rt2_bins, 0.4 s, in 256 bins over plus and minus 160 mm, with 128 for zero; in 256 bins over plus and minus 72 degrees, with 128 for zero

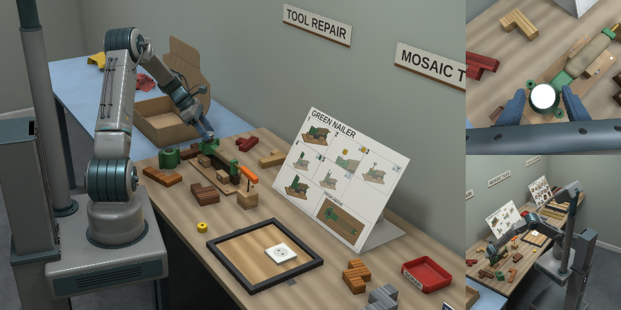R 432 436 132, 52 -26 -81, -45 -89 0, 53. Base. Camera -5 -1241 980, 26 84 -48, 95 -30 0

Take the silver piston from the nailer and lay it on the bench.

0 128 128 125 128 128 128 133 128 128 128
